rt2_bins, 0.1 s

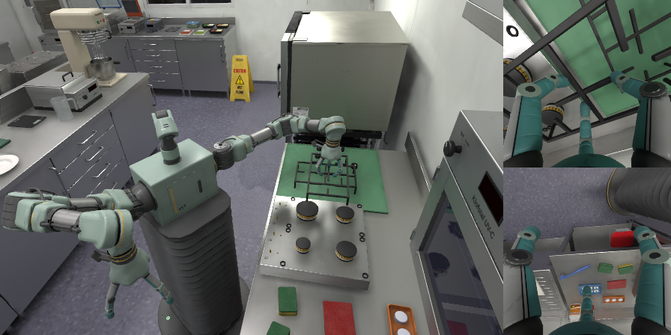R 417 -344 353, 0 0 -100, 0 100 0, 142, tips 0 -82 147, 71 41 147, -71 41 147. L 343 589 181, -2 2 -100, -57 82 3, 61, tips 0 47 147, 31 -19 146, -25 -19 146. Base. Camera 969 -428 1080, -60 53 -60, 68 73 -5

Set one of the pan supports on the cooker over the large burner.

0 128 128 128 128 128 128 0 128 128 128 128 128 128 128 128 128 131 123 128 128 127 113 173 128 128 128 128 128 128 128 128 128 128 128 128
